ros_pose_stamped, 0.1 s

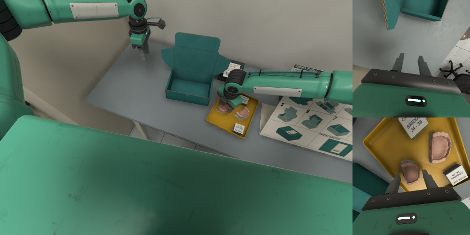R 555 -148 41, 11 -9 -99, -67 -74 0, 62. L 651 278 201, 0 0 -100, -100 -1 0, 40. Base. Camera 118 14 688, 44 10 -89, 21 -98 0
right_pose: {position: {x: 0.5555, y: -0.1484, z: 0.0411}, orientation: {x: 0.931, y: -0.359, z: 0.066, w: 0.024}}
right_gripper: {position: 0.0619}
left_pose: {position: {x: 0.6506, y: 0.2776, z: 0.2011}, orientation: {x: -0.711, y: 0.703, z: -0.002, w: 0.000}}
left_gripper: {position: 0.0396}
base: {forward: 0.0000, left: 0.0000, turn_left: 0.000}

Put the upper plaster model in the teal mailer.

right_pose: {position: {x: 0.5555, y: -0.1482, z: 0.0232}, orientation: {x: 0.931, y: -0.359, z: 0.066, w: 0.025}}
right_gripper: {position: 0.0589}
left_pose: {position: {x: 0.6503, y: 0.2779, z: 0.2010}, orientation: {x: -0.710, y: 0.704, z: -0.002, w: 0.001}}
base: {forward: -0.0001, left: -0.0001, turn_left: 0.000}
